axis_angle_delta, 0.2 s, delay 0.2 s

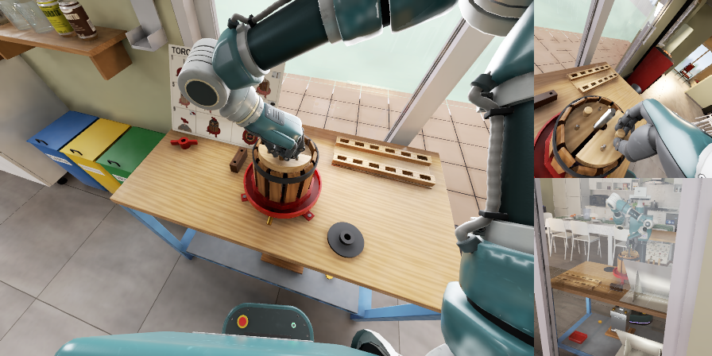R 440 -11 232, 6 -5 -100, 3 -100 6, 9, tips 16 34 124, 24 59 126, 7 58 126, -10 43 56, -22 42 51. Base. Camera 126 3 573, 58 4 -81, 6 -100 0

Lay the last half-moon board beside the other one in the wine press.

position: -0.1 0.0 -2.4; rotation: 0.44 0.90 0.08 0.2; gripper: 0.0; thumb: 0.0 1.4 -0.4; index: -0.2 -0.9 -0.3; middle: 0.0 -0.8 -0.3; ring: 0.0 0.0 0.0; little: 0.0 0.0 0.0
base: 0.0 0.0 0.0
